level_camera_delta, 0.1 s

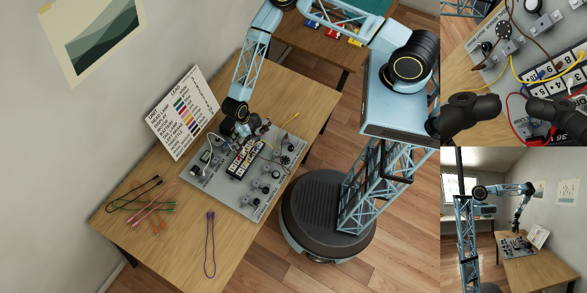R 182 1412 939, 43 89 14, -85 45 -29, 23, tips 0 -24 158, 30 124 157, 0 22 160, -30 124 157. Base. Camera 1657, 0 85 53, 100 0 0

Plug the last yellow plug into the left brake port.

R541515549485471501501t500500500i500500500m500500500r500500500
